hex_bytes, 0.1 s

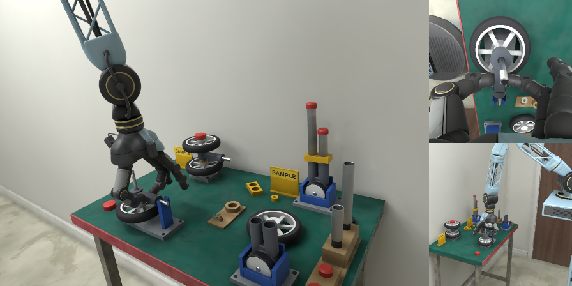R -197 348 639, 3 100 3, 61 -4 79, 15, tips 0 -21 157, 30 95 176, 0 17 160, -30 95 177. Camera 420, -4 33 94, 99 11 0

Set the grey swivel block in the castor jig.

801801805800800800E6B80080080080080080080080D7FF800800800
